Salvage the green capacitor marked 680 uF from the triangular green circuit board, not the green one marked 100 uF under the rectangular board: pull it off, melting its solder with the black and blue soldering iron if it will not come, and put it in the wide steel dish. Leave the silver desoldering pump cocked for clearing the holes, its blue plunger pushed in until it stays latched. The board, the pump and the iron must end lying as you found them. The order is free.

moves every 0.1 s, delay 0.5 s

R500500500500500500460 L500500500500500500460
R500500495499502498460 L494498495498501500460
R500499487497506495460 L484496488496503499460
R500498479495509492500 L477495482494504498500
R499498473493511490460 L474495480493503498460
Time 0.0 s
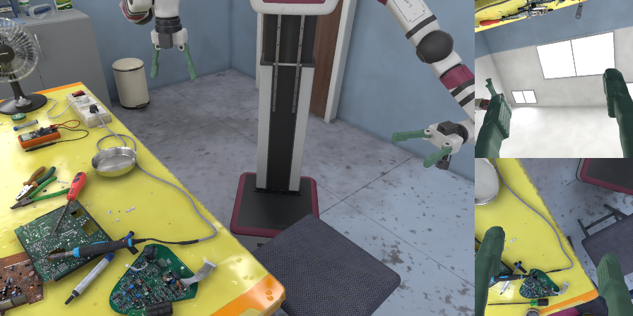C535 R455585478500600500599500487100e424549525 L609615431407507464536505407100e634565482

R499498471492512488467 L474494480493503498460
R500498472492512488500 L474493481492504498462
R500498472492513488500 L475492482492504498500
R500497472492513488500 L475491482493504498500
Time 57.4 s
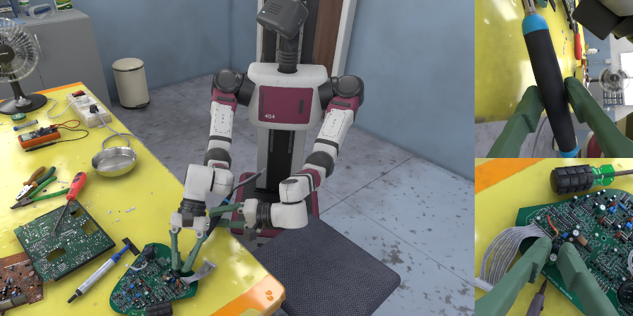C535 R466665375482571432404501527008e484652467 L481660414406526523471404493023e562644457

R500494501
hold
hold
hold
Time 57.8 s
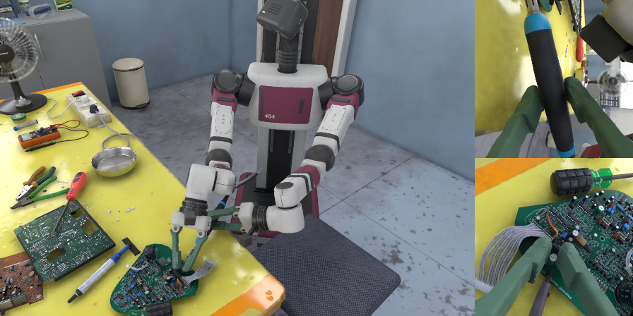C535 R466663375481571432404500527008e484651466 L480660412407528523469405490023e560639455

hold
hold
hold
hold
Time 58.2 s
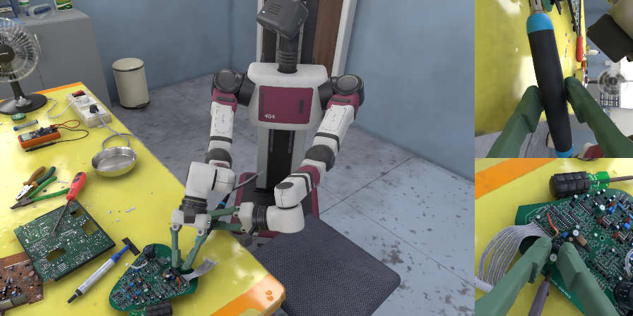C535 R466662375481571432404500527008e484650466 L480660412407528523470405490024e560639455

hold
hold
hold
hold
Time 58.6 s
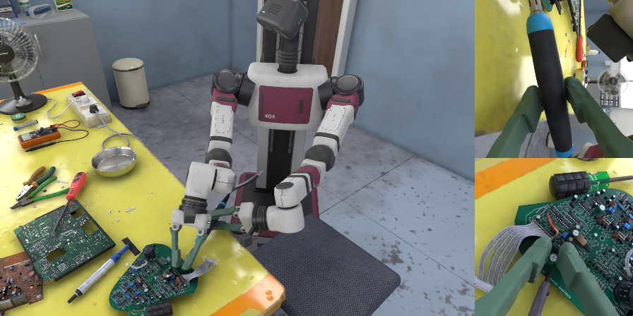C535 R466662375481571432404500527008e484650466 L480660412407528523470405490024e560639455

hold
hold
hold
hold
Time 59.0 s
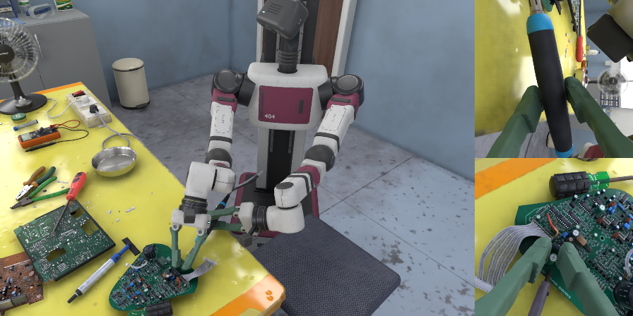C535 R466662375481571432404500527008e484650466 L480660412407528523470405490024e561639455

hold
hold
hold
hold
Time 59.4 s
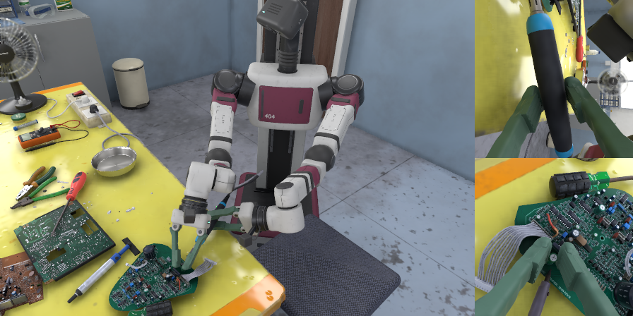C535 R466662375481571432404500527008e484650466 L480660412407528523470405490024e561639455

hold
hold
hold
hold
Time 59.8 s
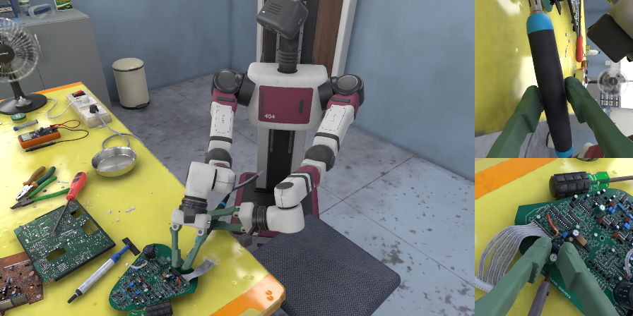C535 R466662375481571432404500527008e484650466 L480660412407528523470405490024e561639455

hold
hold
hold
hold
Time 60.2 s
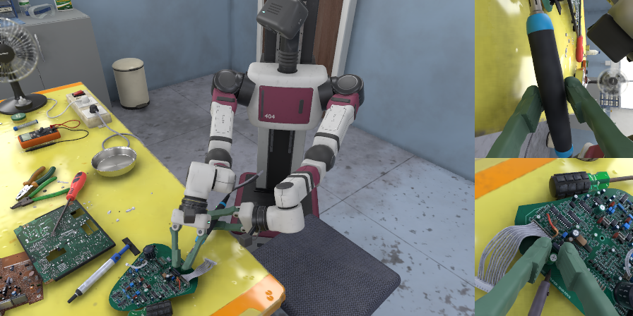C535 R466662375481571432404500527008e484650466 L480660412407528523470405490023e561639455

hold
hold
R500502501 L501500501501500500500
R500506501 L502499502499500500500
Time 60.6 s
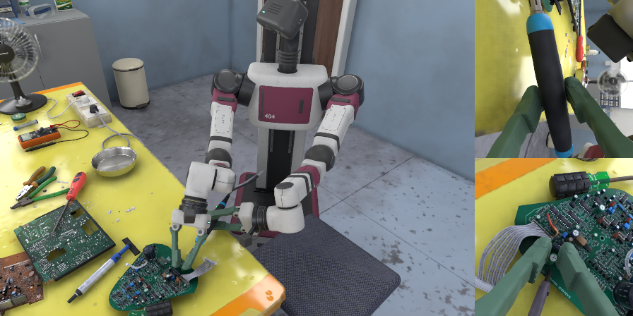C535 R466662375481571432404500527008e484650466 L480660412407528523470405490023e561639455

R501509501 L506499507498500501500
R501508500500500500510 L510500512497500502500
R500505500500500500508 L508500509
R500502501
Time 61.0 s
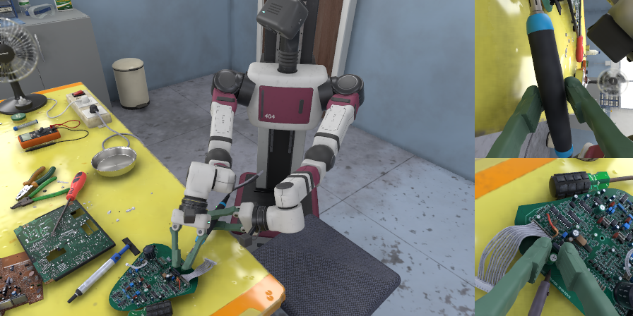C535 R466662375481571432404500527008e484650466 L480660412407528523470405490023e561639455

hold
hold
L500499501
hold
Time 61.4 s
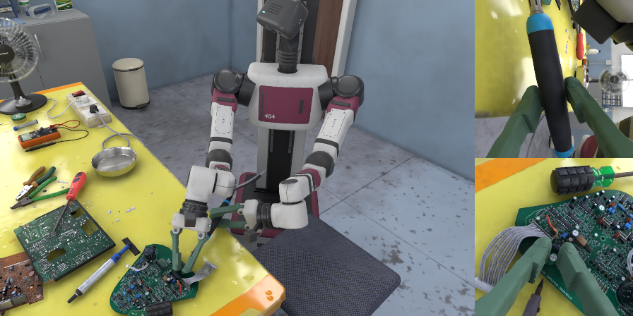C535 R466665375481571432404500527008e484652467 L484660415406527521471405493023e563650460

R500502501
R501503501
R501504501
R500505501
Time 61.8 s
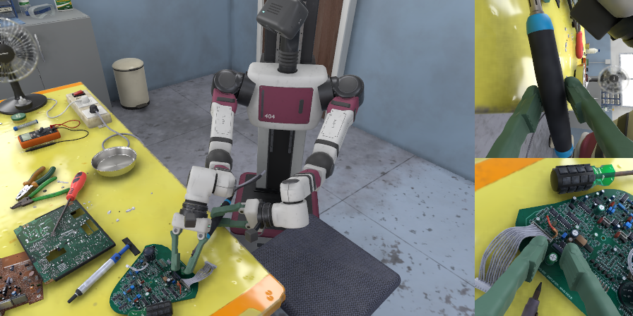C535 R466665375481571432404500527016e484652467 L484660415406527522471404493023e563650460

hold
hold
hold
R500503500
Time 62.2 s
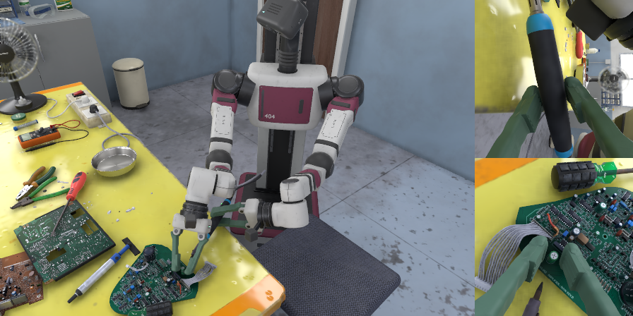C535 R466666375481571432404500527016e484652467 L483660416406527522471404493023e563650460

R500505500
R500506500
hold
hold
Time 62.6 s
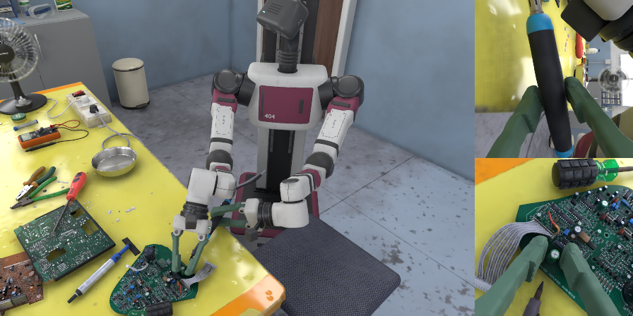C535 R466667375481571432404500527016e485653468 L483660416406527522471404493023e563650460

R500506500501500500492
R500506500501500500492
R500506500501500499492
hold
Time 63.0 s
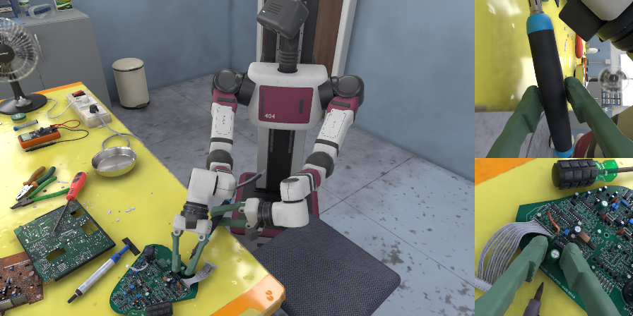C535 R466667376481570431404500527016e485653468 L484660416406527522471404493024e563650460

hold
R500506500501500500493
R500505500501500500495
hold
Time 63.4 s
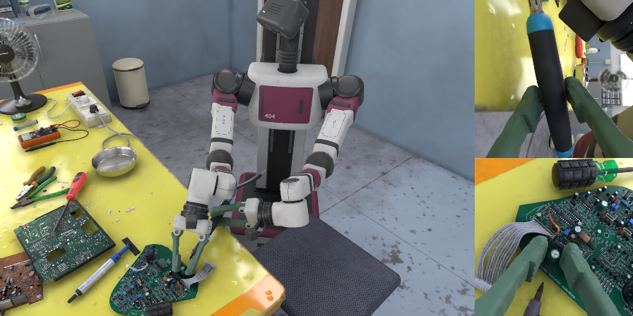C535 R466667376481570431404500527016e485653468 L483660416406527522471404493024e563650460

hold
hold
hold
hold
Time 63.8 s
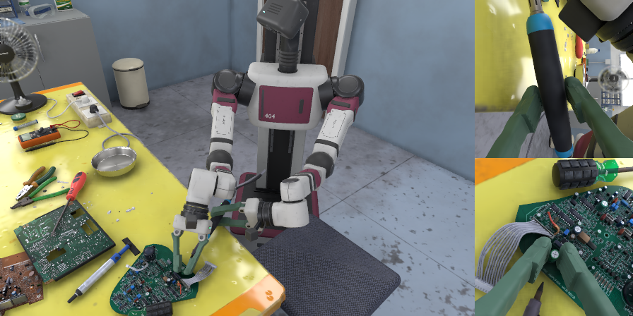C535 R466667375481570431404500527008e485653468 L484660416406527522471404493024e563650460

R500502500
R500498500 L501501501
R499494500501500499500 L502500501499500500500
R499490500502500498500
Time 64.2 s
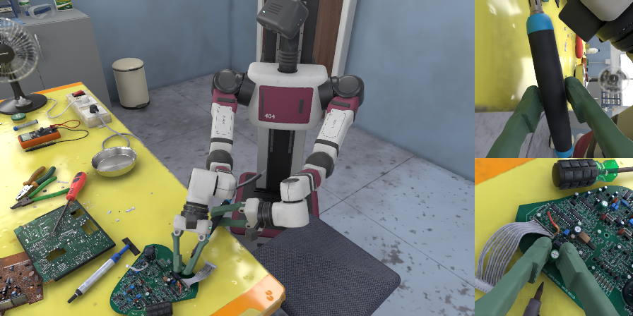C535 R466667375481570431404500527008e485653468 L484660416406527522471404493024e563650460

R499486499504500496500 L501499501498500501500
R499483498506500494500 L501499500496500502500
R498481498507500493500 L500499499493500503500
R497481497508500493500 L499499499491500505500
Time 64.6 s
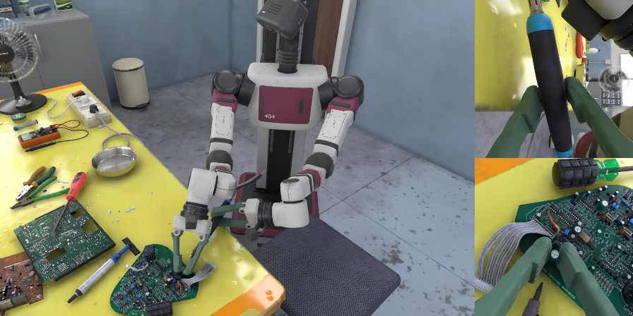C535 R466667375482571432404500527008e484653468 L484660416406527521471404493024e563651460

R497485497507499493500 L498500499490500505500
R497488498505499495500 L498501498490500505500
R498492499503500497500 L498501498493500504500
R499495500 L498500498495500502500
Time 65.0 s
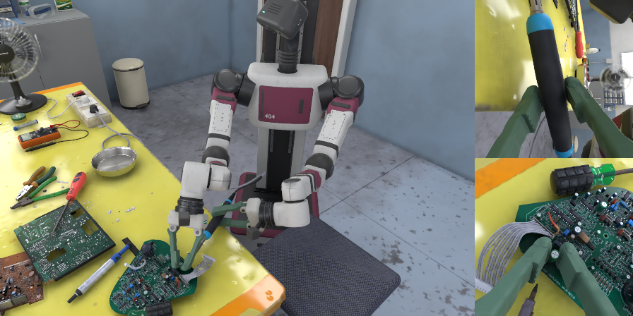C535 R466660375488578439404507527008e481644463 L484660416405525520474403500024e563652461

hold
hold
hold
hold
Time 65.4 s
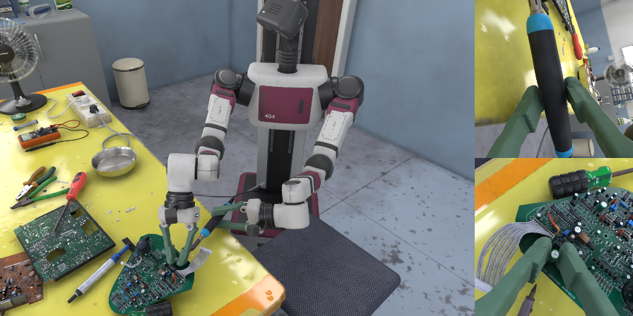C535 R464655373496584446405513527008e478633459 L483661415404521517481403513024e563653462

hold
L496500496502501500500
L493501492503501499500
L493501489
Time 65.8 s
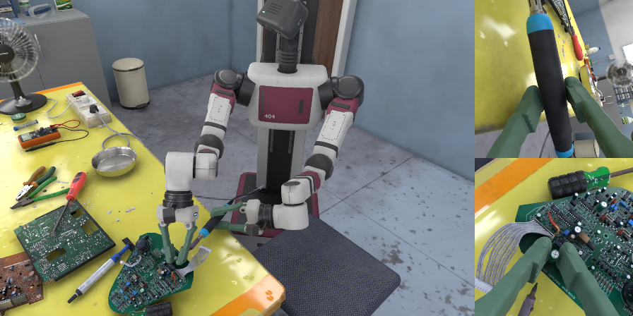C535 R464655374496584446405513527008e478632459 L483661415404521516482403515024e563653462

L495501489
L496499491
L497497493e492459487
L499495495e494465491
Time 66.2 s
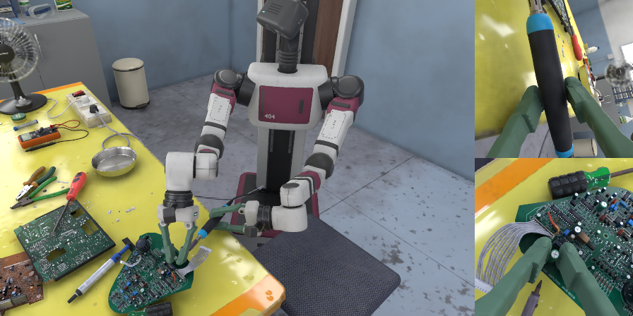C535 R464655373496584446405513527008e478632459 L481661413404520518482403513024e562648459

L500495498e497482496
L500496500499500500500
hold
hold
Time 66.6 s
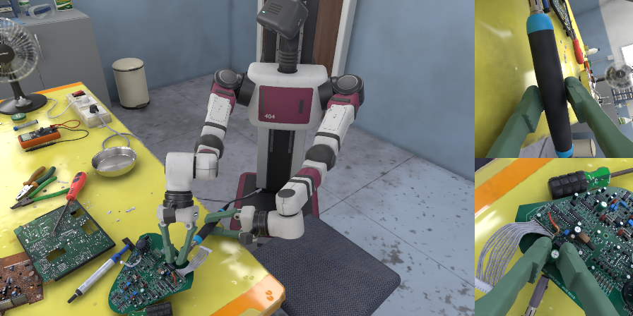C535 R464655373496584446405513527008e478632459 L479661409404520518482403512024e560634453

hold
hold
hold
hold
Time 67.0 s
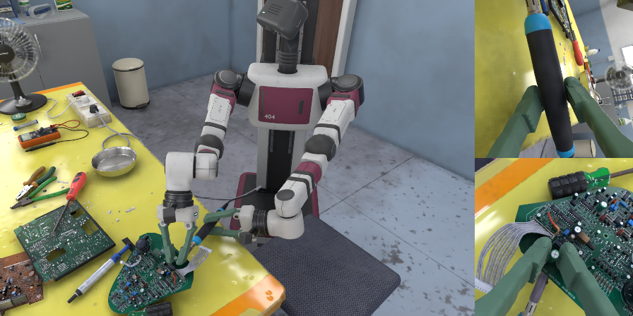C535 R464655373496584446405513527008e478632459 L479660409404521518481403513023e559628452

hold
hold
hold
hold
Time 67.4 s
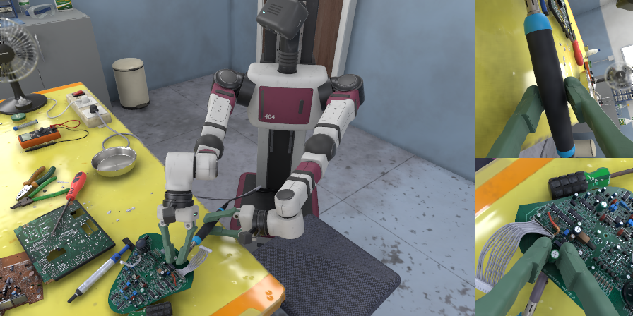C535 R464655373496584446405513527008e478633459 L479660408404521518481403513023e559628452

hold
hold
hold
hold
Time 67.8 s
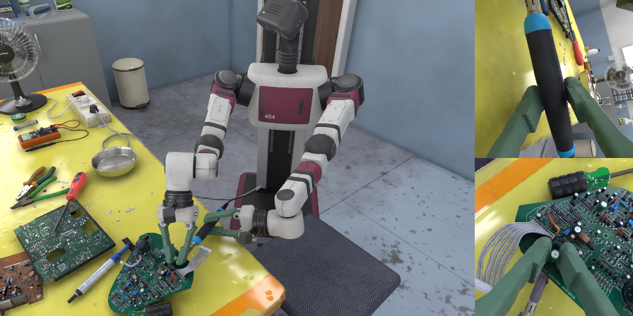C535 R464655373496584446405513527008e478633459 L479660408404521518481403512023e559628452

hold
hold
hold
hold
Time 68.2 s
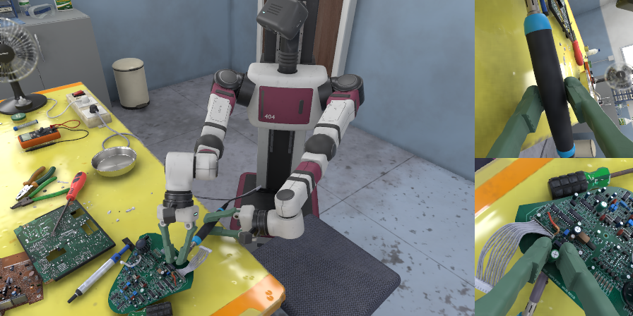C535 R464655373496584446405513527008e478633459 L479660408404521518481403512023e559628452

hold
hold
hold
hold
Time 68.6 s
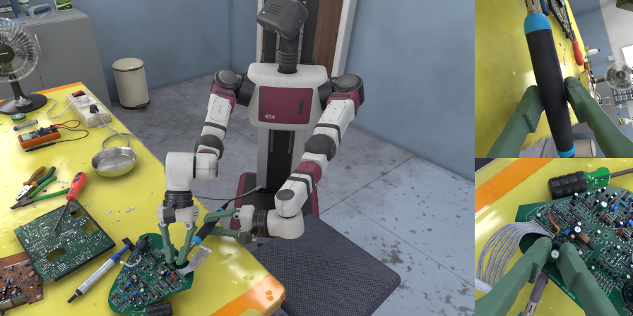C535 R464655373496584446405513527008e478633459 L479660408404521518481403512023e559628452

hold
hold
hold
hold
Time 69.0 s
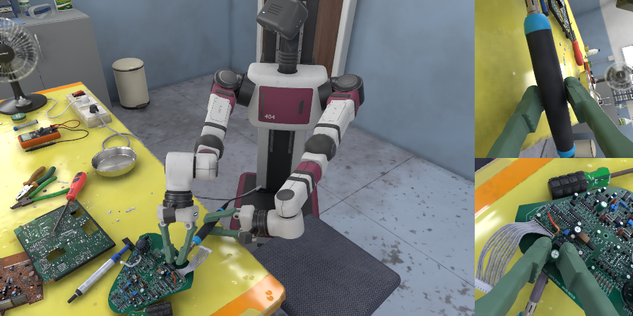C535 R464655373496584446405513527008e478633459 L479660408404521518481403513023e559628452

hold
hold
hold
hold
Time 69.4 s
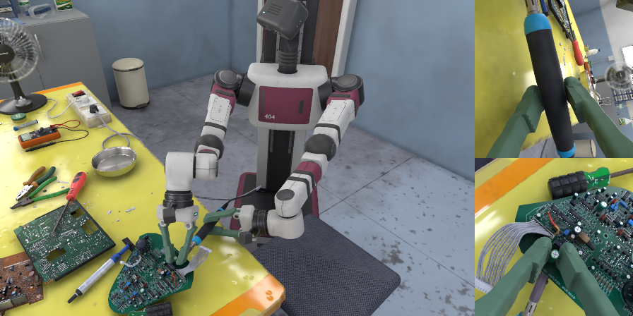C535 R464655373496584446405513527008e478633459 L479660408404521518481403513023e559628452

hold
hold
hold
hold
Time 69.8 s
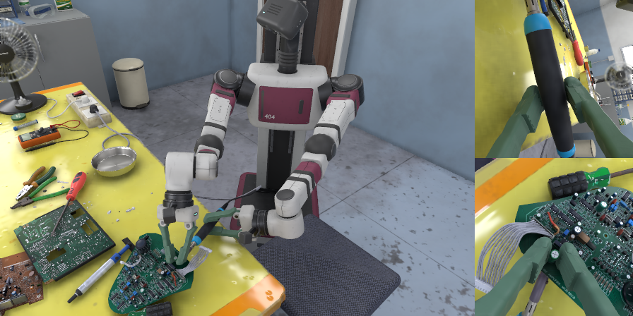C535 R464655373496584446405513527008e478633459 L479660408404521518481403513023e559628452

hold
hold
hold
hold
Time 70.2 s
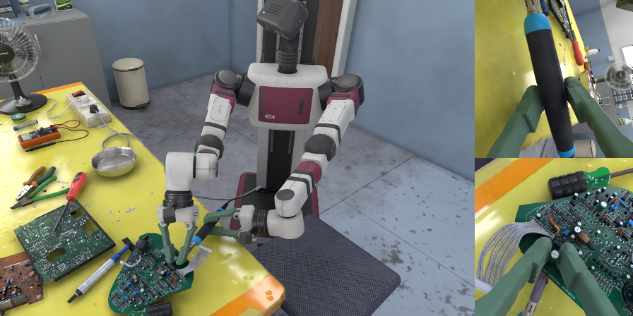C535 R464655373496584446405513527008e478633459 L479660408404521518481403513023e559628452

hold
hold
hold
hold
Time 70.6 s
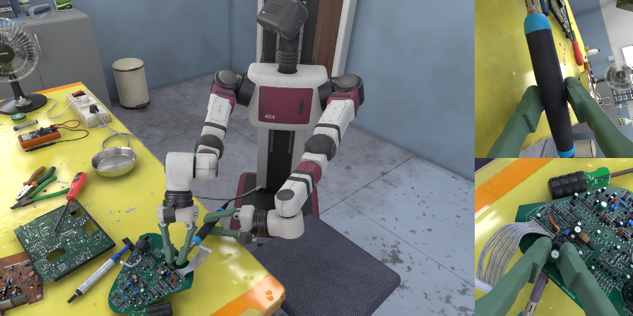C535 R464655373496584446405513527008e478633459 L479660408404521518481403513023e559628452

hold
hold
L500500500e503511502
L501501500e504518503
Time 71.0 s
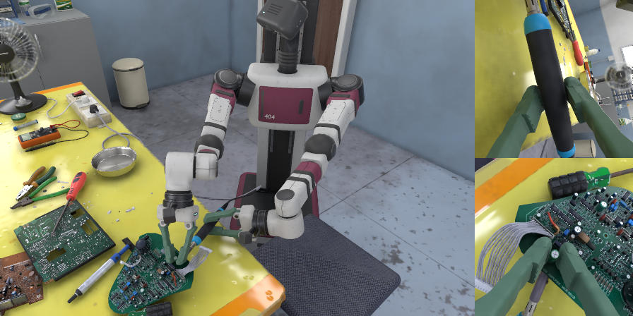C535 R464655373496584446405513527008e478633459 L479660408404521518481403513023e559628452

L503501499e505516503
L503500498
L502498499e500494498
L500496500e497483496
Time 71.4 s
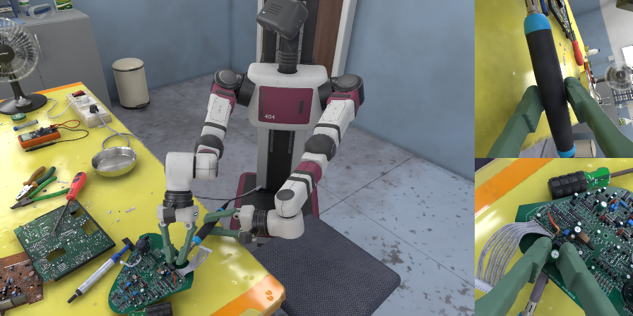C535 R464655373496584446405513527008e478633459 L479660408404521518481403513023e559628452

L500496500e497487497
L500496500
Le501504500
hold
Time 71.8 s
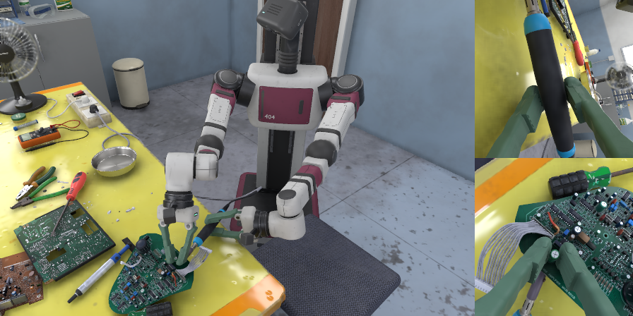C535 R464655373496584446405513527008e478632459 L480660408404521518481403513023e560632452

hold
hold
hold
hold
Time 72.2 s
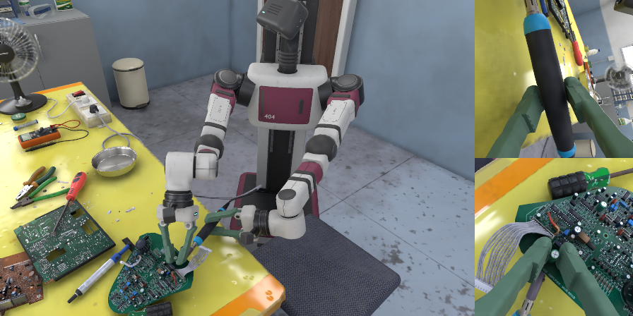C535 R464655373496584446405513528008e478632459 L480659408404521518481403512023e560629452

hold
L500498499
hold
hold
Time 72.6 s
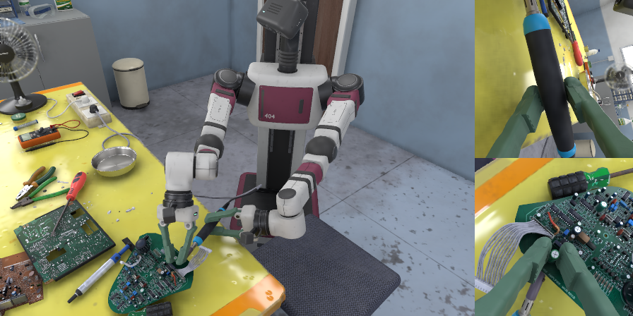C535 R464655373496584446405513527008e478632459 L480659408404521518481403512023e560630452

hold
hold
hold
hold
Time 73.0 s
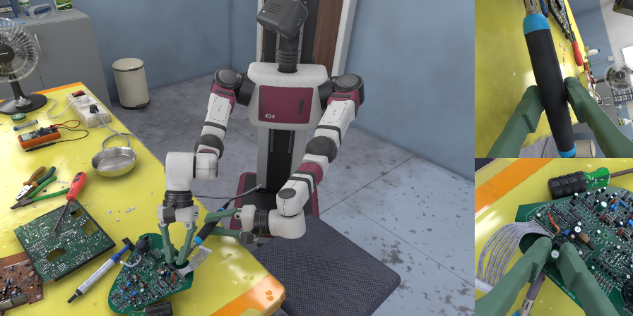C535 R464655373496584446405513527008e478632459 L480659408404521518481403512023e560630452

hold
hold
hold
hold
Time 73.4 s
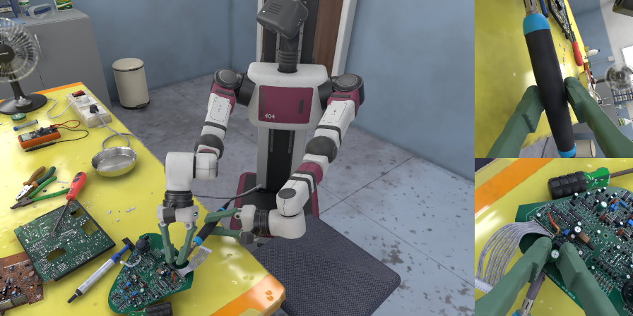C535 R464655373496584446405513527008e478632459 L480659408404521518481403512023e560630452

hold
hold
hold
hold
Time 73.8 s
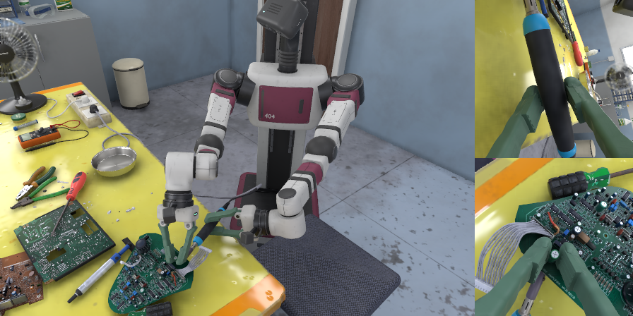C535 R464655373496584446405513527008e478632459 L480659408404521518481403512023e560630452

hold
hold
hold
hold
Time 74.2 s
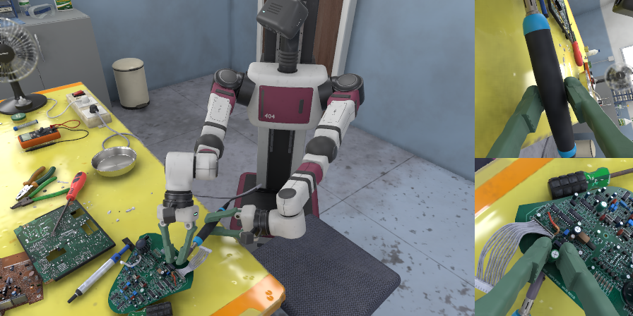C535 R464655373496584446405513527008e478632459 L480659408404521518481403512023e560630452

hold
hold
hold
hold
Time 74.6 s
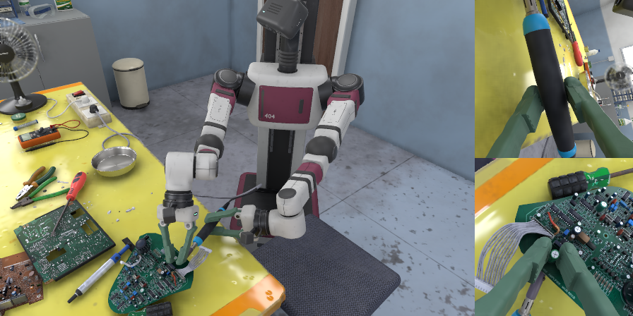C535 R464655373496584446405513527008e478632459 L480659408404521518481403512023e560630452

hold
hold
hold
hold
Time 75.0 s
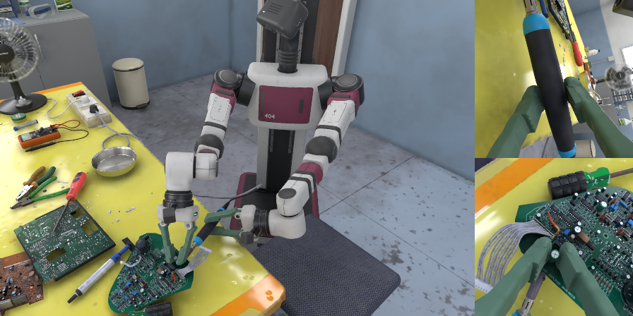C535 R464655373496584446405513527008e478632459 L480659408404521518481403512023e560630452

hold
hold
hold
hold
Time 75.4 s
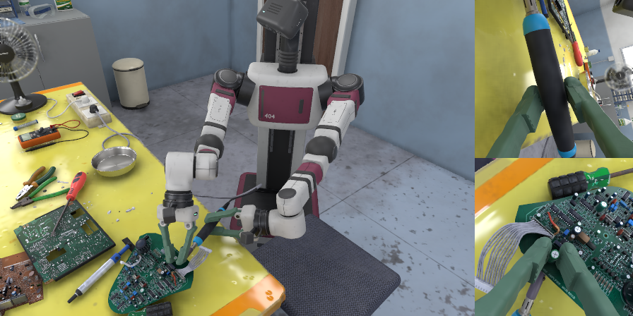C535 R464655373496584446405513527008e478632459 L480659408404521518481403512023e560630452

hold
hold
hold
R501500500
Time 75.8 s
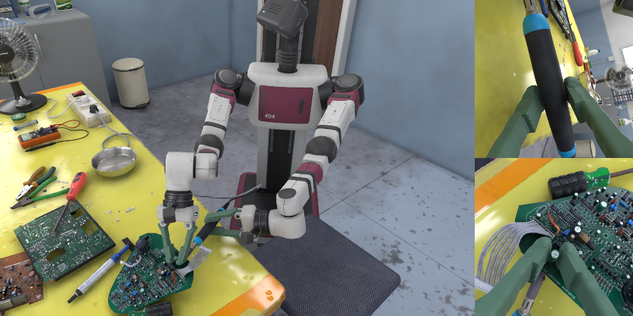C535 R464655373496584446405513527008e478632459 L480659408404521518481403512023e560630452

hold
hold
hold
hold
